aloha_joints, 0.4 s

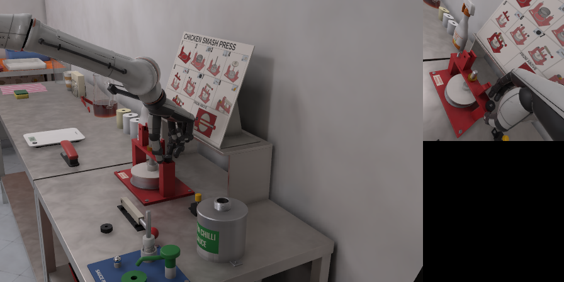R joints 5 16 97 20 46 -66, 695 40 145, 0 1 -100, 87 48 0, 42, tips 21 35 177, 33 98 178, 9 98 178, -14 57 94, -31 55 84. Torso joints 409. Base. Camera 186 -1100 615, 47 82 -33, 87 -49 2
[0.086, 0.279, 1.689, 0.353, 0.804, -1.150, 0.31, 0.021, 0.035, 0.177, 0.033, 0.098, 0.178, 0.009, 0.098, 0.178, -0.014, 0.057, 0.094, -0.031, 0.055, 0.084, 0.409, 0.000, 0.000, 0.000]

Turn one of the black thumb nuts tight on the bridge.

[0.083, 0.279, 1.688, 0.347, 0.804, -1.144, 0.24, 0.021, 0.040, 0.177, 0.033, 0.093, 0.178, 0.009, 0.093, 0.178, -0.014, 0.057, 0.094, -0.030, 0.055, 0.084, 0.409, 0.000, 0.000, 0.000]
